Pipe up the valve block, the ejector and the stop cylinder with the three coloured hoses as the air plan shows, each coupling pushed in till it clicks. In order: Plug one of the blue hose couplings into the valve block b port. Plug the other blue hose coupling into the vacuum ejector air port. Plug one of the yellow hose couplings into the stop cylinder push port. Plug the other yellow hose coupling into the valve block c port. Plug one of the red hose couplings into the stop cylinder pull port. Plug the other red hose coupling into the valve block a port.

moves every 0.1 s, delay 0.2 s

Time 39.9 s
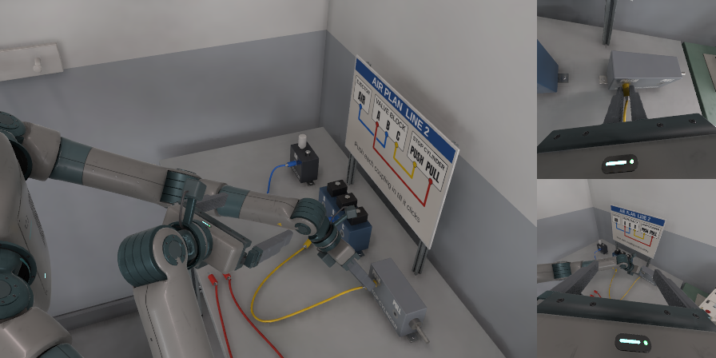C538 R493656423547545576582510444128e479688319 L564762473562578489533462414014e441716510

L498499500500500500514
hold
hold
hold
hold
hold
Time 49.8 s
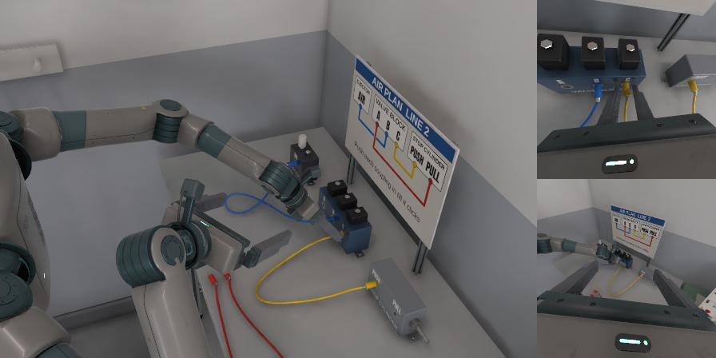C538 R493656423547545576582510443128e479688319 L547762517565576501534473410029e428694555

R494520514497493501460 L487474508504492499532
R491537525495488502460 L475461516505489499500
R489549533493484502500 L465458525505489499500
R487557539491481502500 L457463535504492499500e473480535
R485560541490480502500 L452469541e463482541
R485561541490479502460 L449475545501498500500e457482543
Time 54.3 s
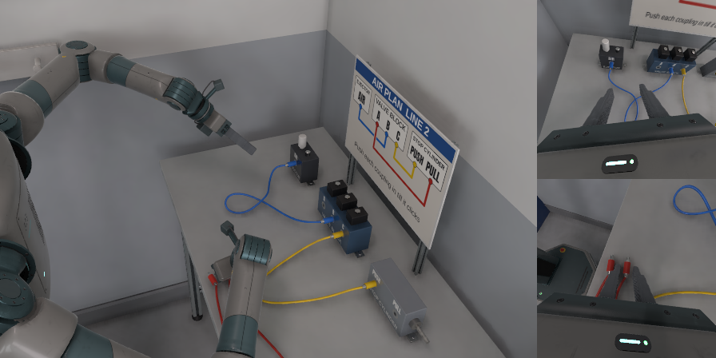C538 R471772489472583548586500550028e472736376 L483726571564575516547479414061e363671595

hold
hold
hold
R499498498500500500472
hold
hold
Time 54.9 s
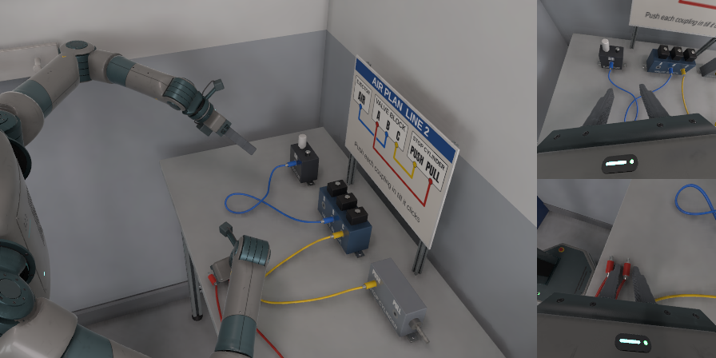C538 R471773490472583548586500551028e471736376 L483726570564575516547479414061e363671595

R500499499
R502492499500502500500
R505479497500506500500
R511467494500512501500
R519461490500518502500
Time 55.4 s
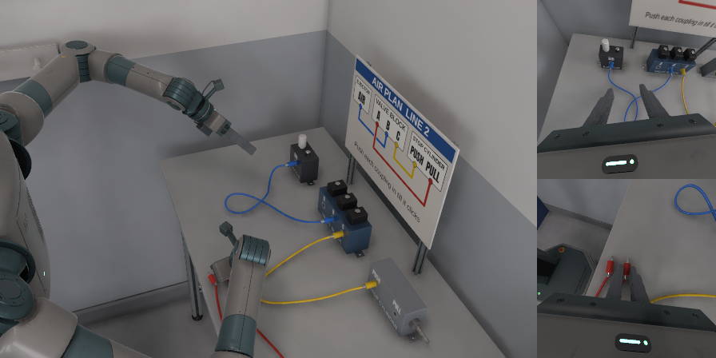C538 R471772489472583548587500550015e472736376 L483726570564575516547479414061e363671595

R528465487500522503500
R536474483500524503500
R540484481499524503500
R543490480500525502500
R544493479500525502500
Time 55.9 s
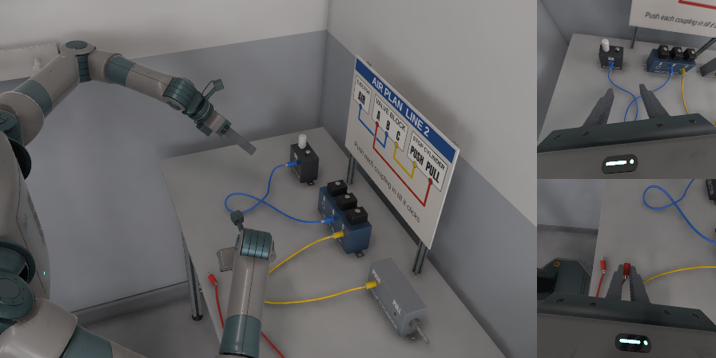C538 R481759485484583553597503525015e475732372 L483726570564575516547478414061e363671595

R544494478500525502500e497501485
R545494477500525502500
R546495477501525502500
R546496477501525502500
R546497476501525502500
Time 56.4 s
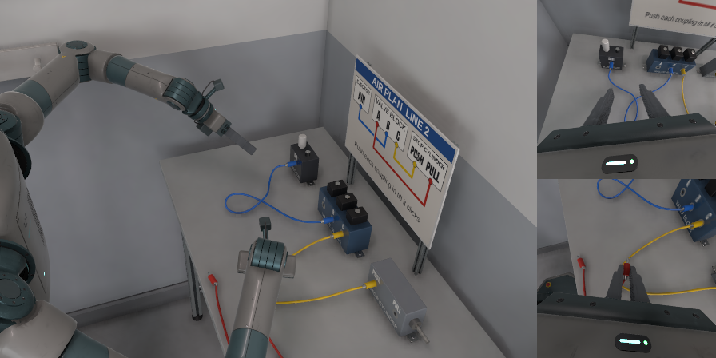C538 R499756477500583556599507491015e474731365 L483726570564575516547479414061e363671595

R546498475501525502500
R546498474501525502500
R546500473502525502500
R546500472502525502500
R546502471502525502500
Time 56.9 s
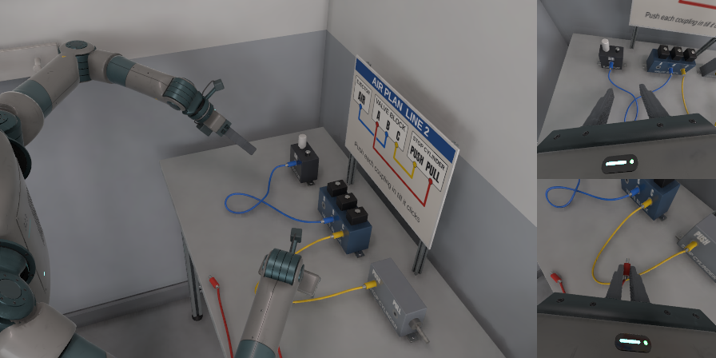C538 R518756468516582554590510457015e474731360 L483726570564575516547479414061e362671595

R547502470502525501500
R547504470502525501500
R547504469502525501500
R546505469502525501500
R546504469502525501500
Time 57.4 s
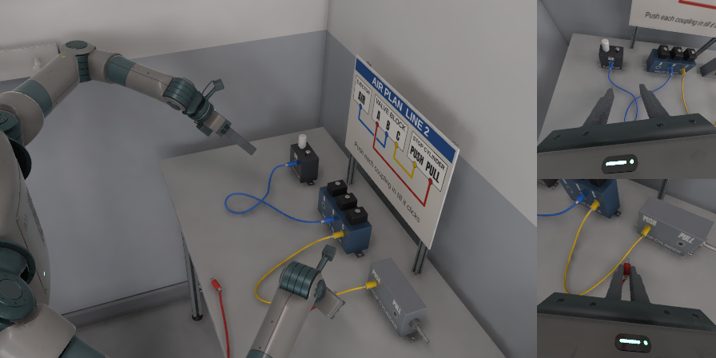C538 R537757457532582548569515430015e473731357 L483726570564575516547479414061e362671595

R545506474502524501500
R543507481502521500500
R537509490501517500500
R529508497501512500500
R519506501500507500500
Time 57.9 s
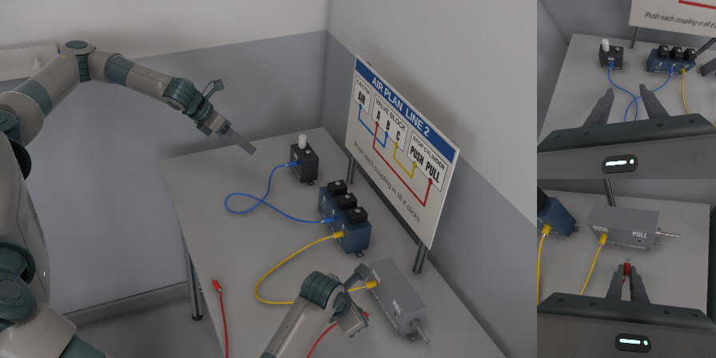C538 R558760446545581537541518411015e474731360 L483726570564575516547479414061e362671595

hold
R503500500500502499500
R500499499
hold
hold
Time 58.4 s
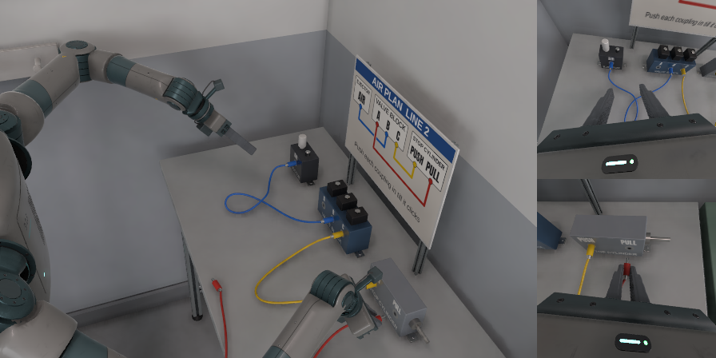C538 R563762447547581534535518408015e475730363 L483726570564575516547479414061e362671595

R506500502
R513500504500499500500e506495514
R517499505e508493517
R516499505
R514499504
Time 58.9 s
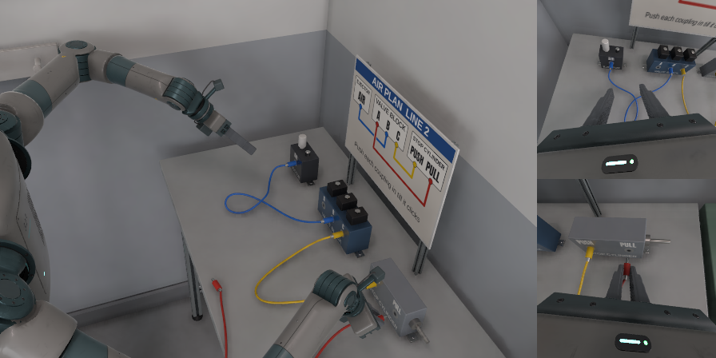C538 R565762448547581534535518408015e475730365 L483726570564575516547479414061e362671595

R512499504
R511498503
R511498503
R513499504
R514499504
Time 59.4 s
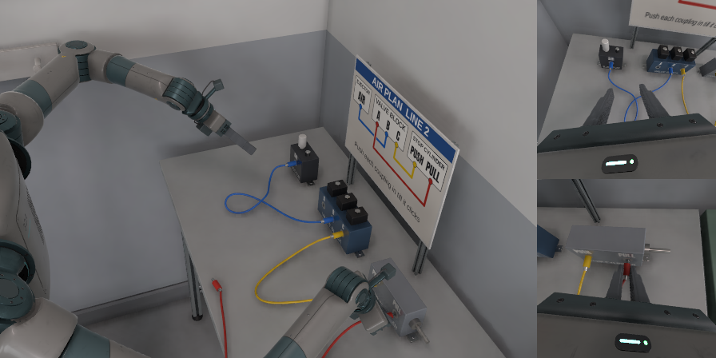C538 R570762450547581534535518408015e478728370 L483726570564575516547479414061e363671595

R512499504
R511499503
hold
hold
R503500500
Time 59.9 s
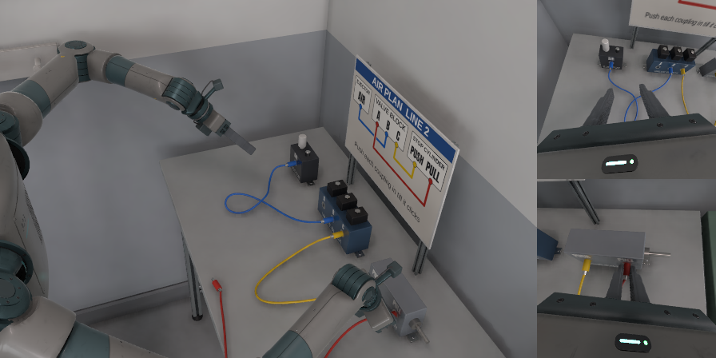C538 R572762450546582534535518408015e480725373 L483726570564575516547479414061e363671595

R498500499
R497500499
hold
hold
hold
hold
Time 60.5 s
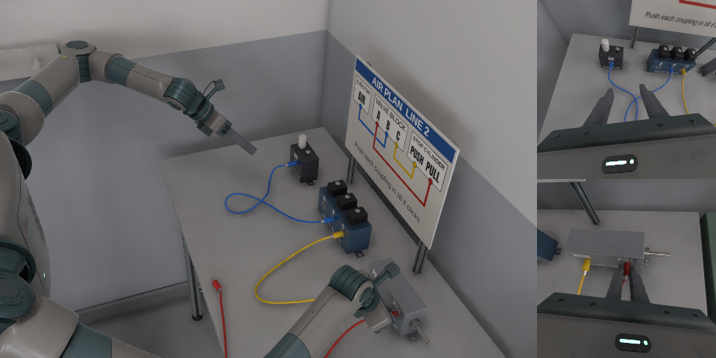C538 R572762450547581534535518408015e479726371 L483726570564575516547479414061e363671595

hold
R498499500500500501514
hold
hold
hold
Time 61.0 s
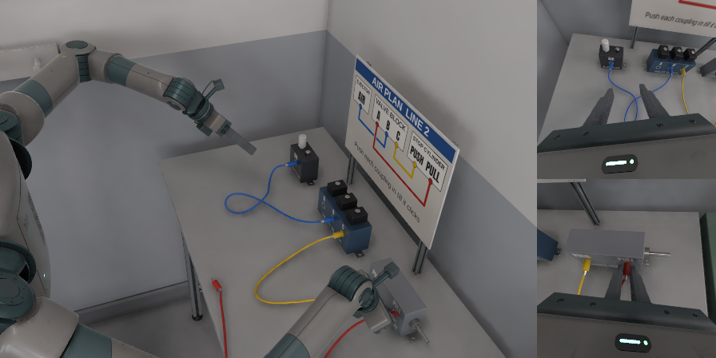C538 R572763451547581534535518408029e479727371 L483726570564575516547479414061e362671595

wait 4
R500499498
hold
hold
R496487495500495499500
R490475493500491499500
R480465493499484499500
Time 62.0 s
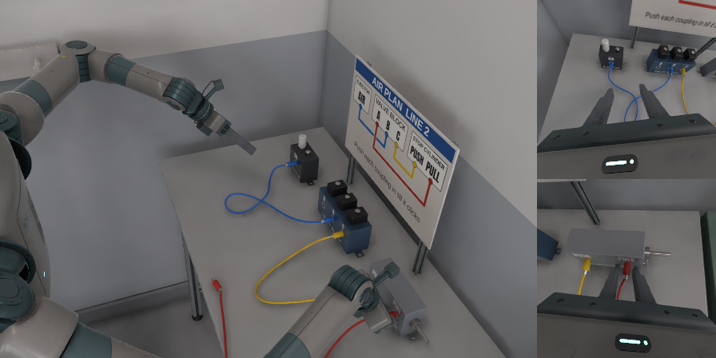C538 R572763450547581534535518408029e479726371 L483726570564575516547479414061e362671595

R470465496498480499500
R460473502497477499500
R453483508497476499500
R448491513498475500500
R446494515498475500500e495505490
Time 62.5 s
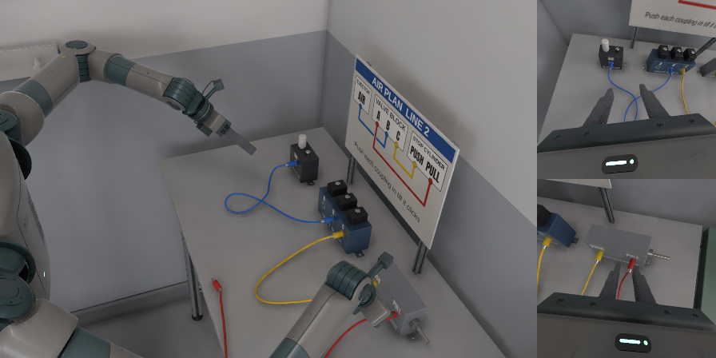C538 R564751449541581541553516417029e480723363 L483726570564575516547479414061e362671595

R445495515498475499500
R445495515498475499500
R445495514498474499500
R445495514498474499500
R445496514498475498500
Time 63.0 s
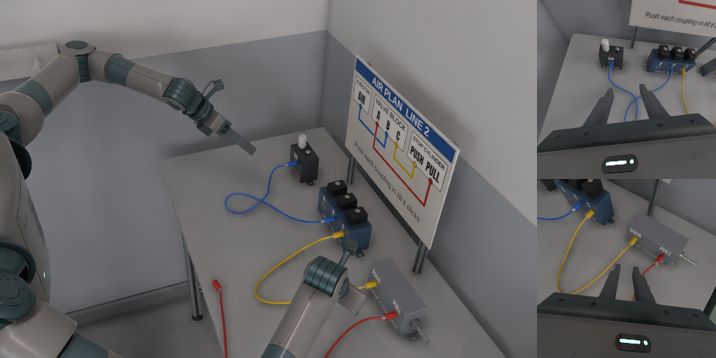C538 R543748455527582550578512439029e478725357 L483726570564575516547479414061e362671595

R445498515499475498500
R445500514499475498500
R446501514499475499500
R446503513499475498500
R446505513499475498500
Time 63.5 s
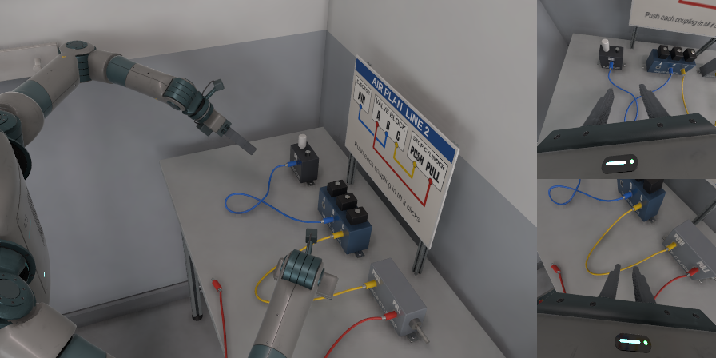C538 R522747460511583555595508469029e477725355 L483726570564575516547479414061e362671595

R446508513499475498500e496508508
R446509513500475498500
R445512513500475498500
R446515512500475498500
R446518512500475498500
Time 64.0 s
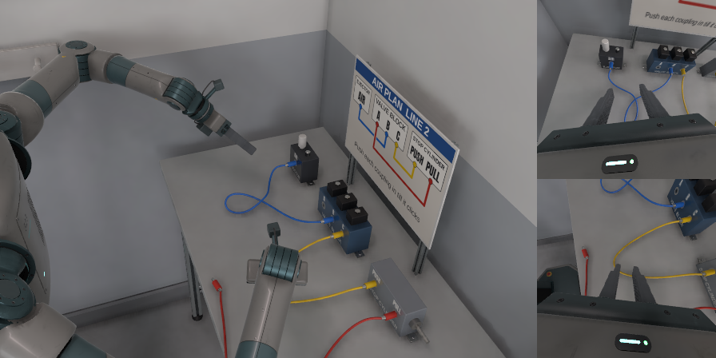C538 R500750466495584554600504503029e476727356 L483726570564575516547479414061e363671595

R448520511500476498500
R452521510500478498500
R457520509500480498500
R467516506501485499500
R476512504501489499500
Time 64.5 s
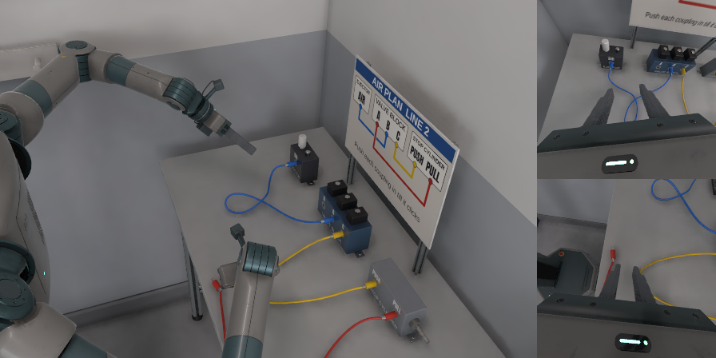C538 R479757471480584550593501537029e474731360 L483726570564575516547479414061e363671595

R486507502
R493503500500497500500
hold
hold
hold
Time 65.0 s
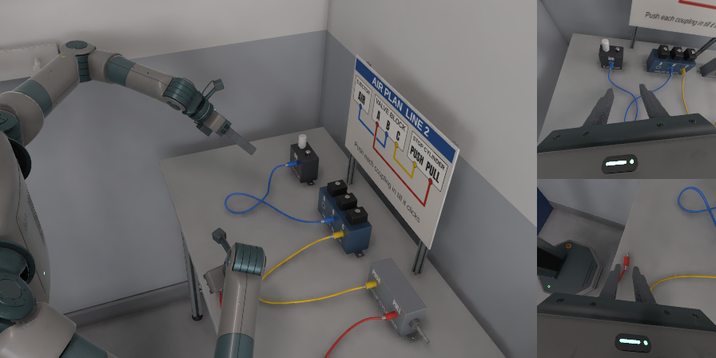C538 R469762473474584547586499550029e472734363 L483726570564575516547479414061e363671595

R496507505500499500500
R493514510
R490521514500498500500
R490523514
R491521512
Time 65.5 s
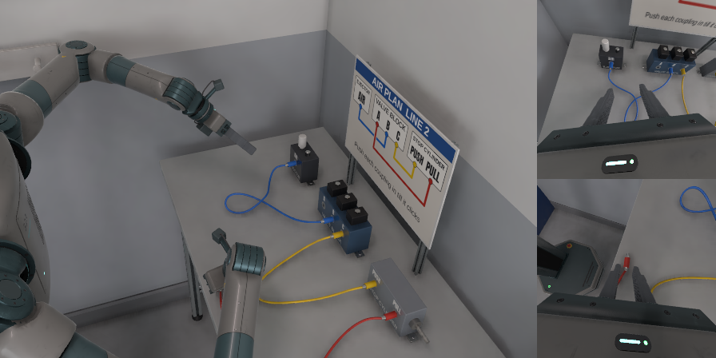C538 R468764474473584546586500551029e472735364 L483726570564575516547479414061e363671595

R493517509
hold
R498504502
Re497503503
hold
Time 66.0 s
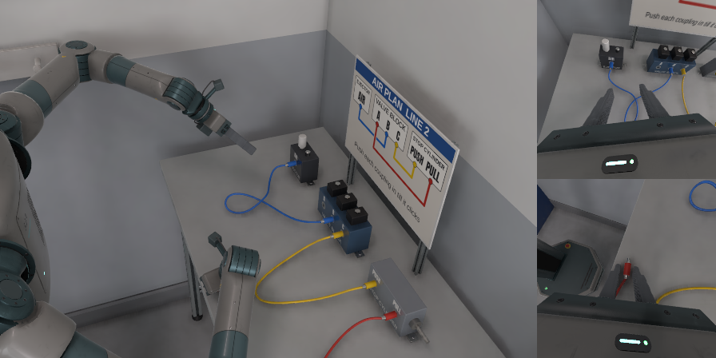C538 R465772480472584546585500552029e469738368 L483726570564575516547479414061e363671595

hold
hold
R499499499500500500472
hold
hold
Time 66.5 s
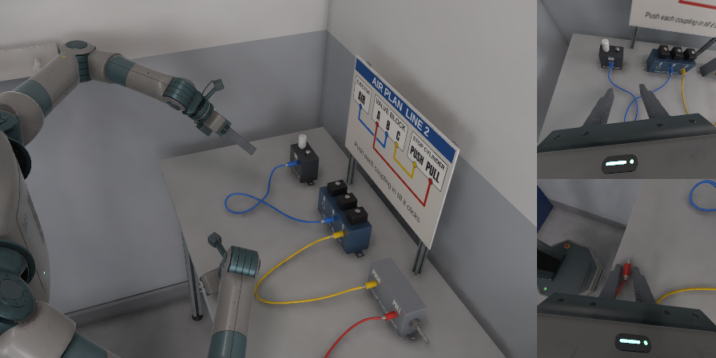C538 R465773480472584546585500552029e468739368 L483726570564575516547479414061e363671595

hold
R501492500500502501500
R503478502500506502500
R508466508499512503500
R513461514498518504500
R520465521498522505500
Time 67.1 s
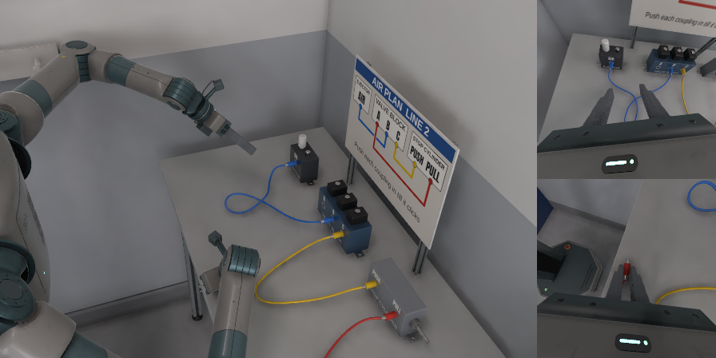C538 R465771480472584546586501550015e468738369 L483726570564575516547479414061e363671595

R523474525499524505500
R527483528499524505500
R528489529500525505500
R530492530500525506500
R530493530500525506500e497502530
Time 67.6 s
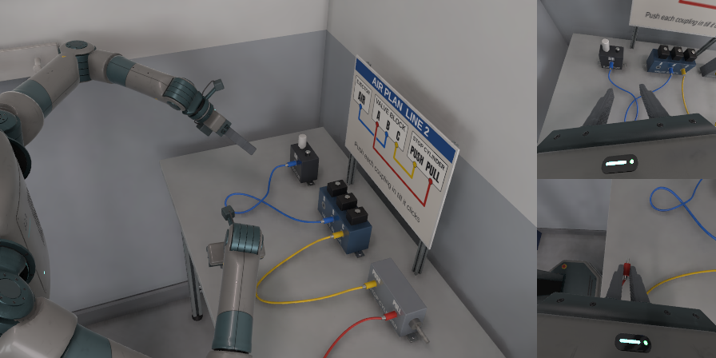C538 R473758488481584551597508524015e472735377 L483726570564575516547479414061e363671595

R530494531501525506500
R530495531501525505500
R529496531501525505500
R529496531502525505500
R529497531502526505500
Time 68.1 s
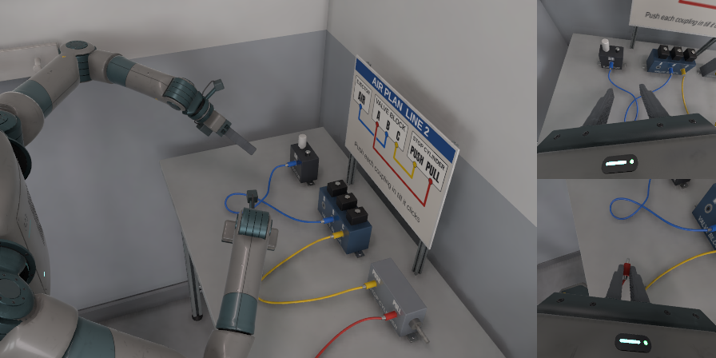C538 R486756503493583556597518486015e471735391 L483726570564575516547479414061e363671595

R529498531503526505500
R529499532503525504500
R529500532503525504500
R530501532504525504500
R529502532504525504500
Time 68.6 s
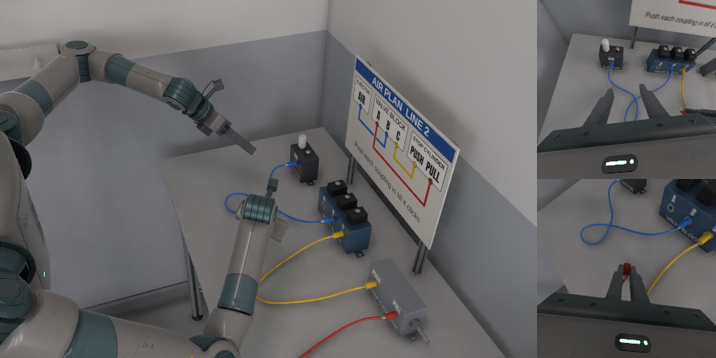C538 R498756516507581558585526454015e468734404 L483726570564575516547479414061e363671595

R529503533505526503500
R528504533505526503500e491490536
R528504533505525503500e498482532
R529504533505525502500e505475529
R531505530505524502500e509470528
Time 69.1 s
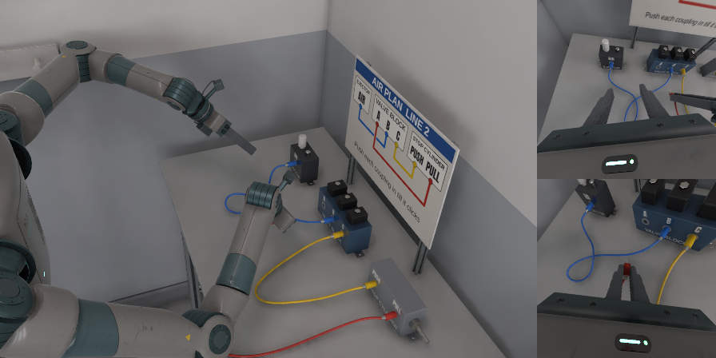C538 R509757529520579557565533431015e465732416 L483726570564575516547479414061e363671595

R532508526505522502500e510468526
R530508521504518501500e510467523
R526508514503513500500e509471518
R519505507502508500500e506479512
Re504488507
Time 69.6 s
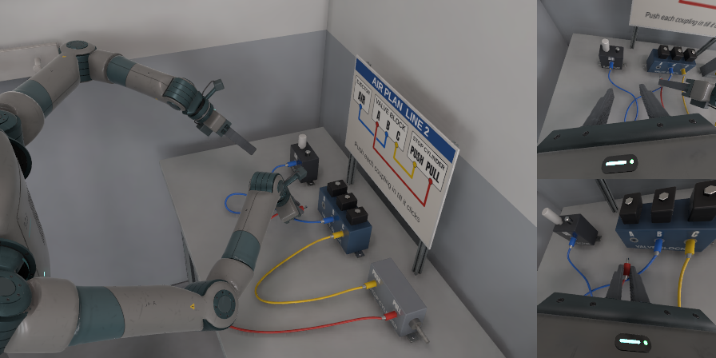C538 R521760541535577553538540417015e468721426 L483726570564575516547479414061e363671595

hold
hold
hold
hold
R499499499
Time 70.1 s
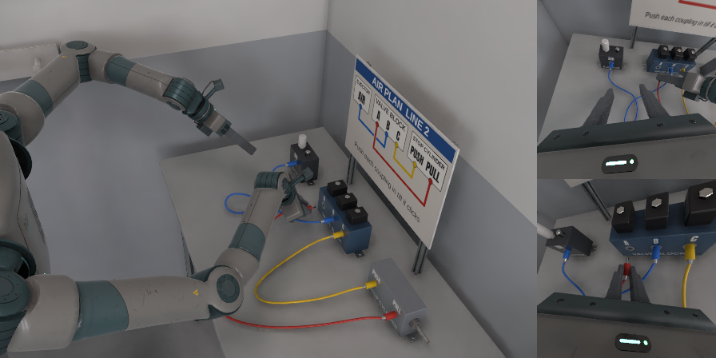C538 R526762544539576552533541415015e470716429 L483726570564575516547479414061e363671595

hold
R503499500
R510499502e503485507
R515499503e505479510
R517499503e506476511
R514499503501501500500e504480511
R513498503e502482512
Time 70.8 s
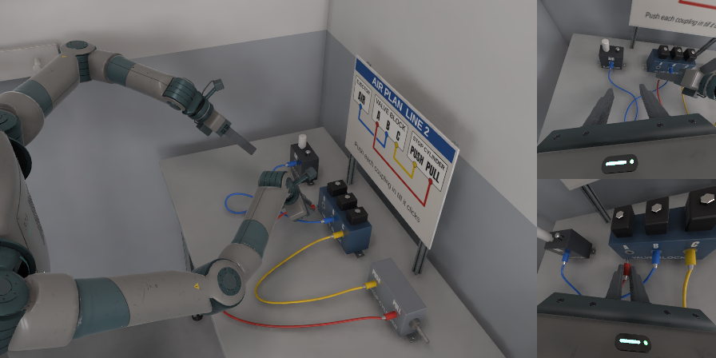C538 R530762545539576552533541415015e471711431 L483726570564575516547479414061e363671595

R512498503e499484514
R512498503
R512498503
R514498504
R513498504
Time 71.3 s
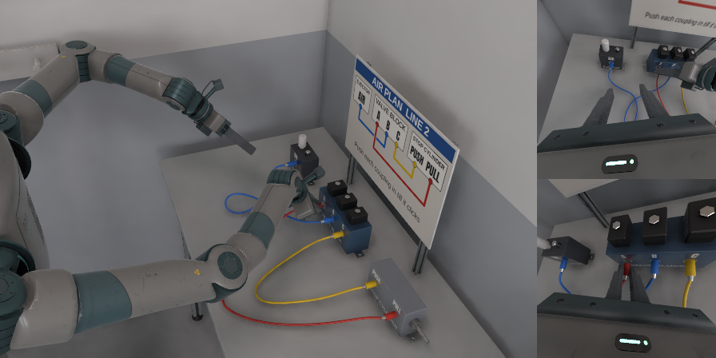C538 R535762546539576552532542415015e472706434 L483726570564575516547479414061e363671595

R512499503501500498500
hold
hold
hold
R503499500
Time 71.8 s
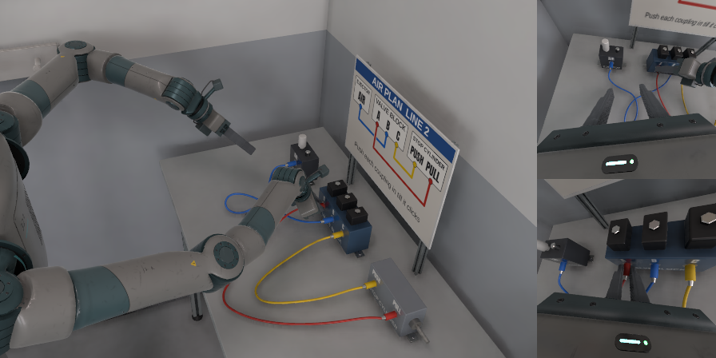C538 R536762547537577551532541415015e471703438 L483726570564575516547479414061e363671595

R499499499
R498499499
hold
hold
R499499499
hold
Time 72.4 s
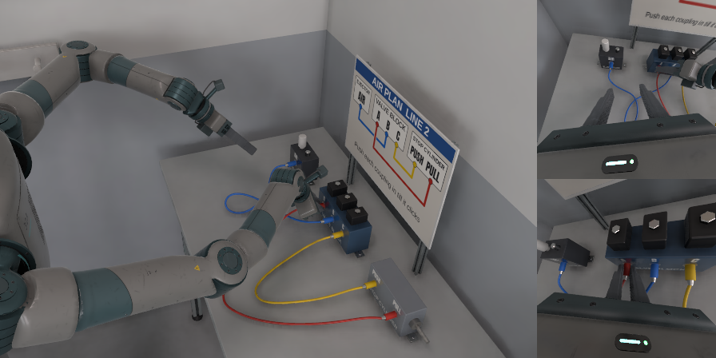C538 R536762547539576552532541415015e472705435 L483726570564575516547479414061e363671595

hold
R499499499500500499514
hold
hold
hold
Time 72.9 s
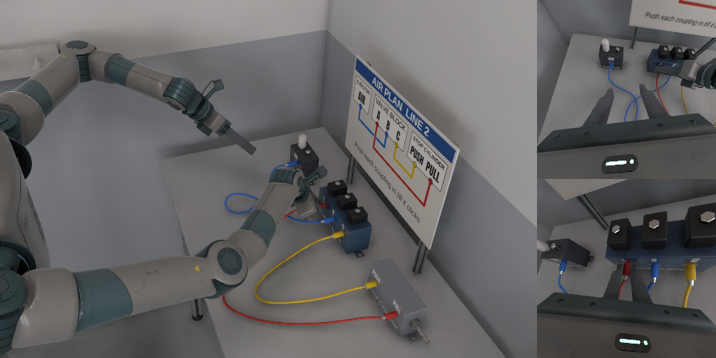C538 R536762547539576552532541415029e472705435 L483726570564575516547479414061e363671595

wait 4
R498498498
hold
hold
hold
R497488492
